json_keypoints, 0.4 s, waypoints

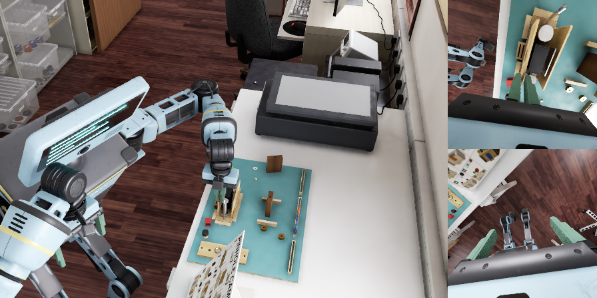R 340 -133 333, 0 0 -100, 0 -100 0, 110. L 353 381 91, -2 -1 -100, 90 43 -2, 8. Base. Camera 1047 -508 1257, -46 61 -65, 79 62 1
{"right": {"points": [339.6, -133.3, 453.3, 339.6, -68.2, 333.3, 339.6, -198.2, 333.3]}, "left": {"points": [355.8, 382.1, 211.2, 366.0, 387.3, 90.9, 340.6, 375.3, 91.5]}, "base": [0.0, 0.0, 0.000]}

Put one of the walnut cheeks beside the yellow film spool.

{"right": {"points": [339.7, -133.2, 453.3, 339.7, -68.2, 333.3, 339.7, -198.2, 333.3]}, "left": {"points": [355.8, 383.4, 214.7, 370.3, 390.7, 94.3, 336.3, 374.5, 95.1]}}
